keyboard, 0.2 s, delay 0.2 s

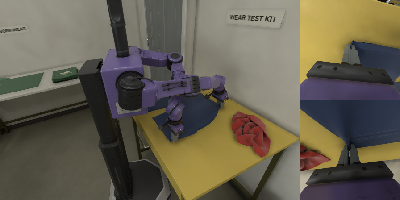R 443 643 892, 28 95 12, -41 0 91, 9. L 86 647 611, 0 100 0, -40 0 91, 3. Base. Camera 1502, -4 53 85, 100 8 0

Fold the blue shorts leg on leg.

R> x3 L> a2 r3 w4 x1
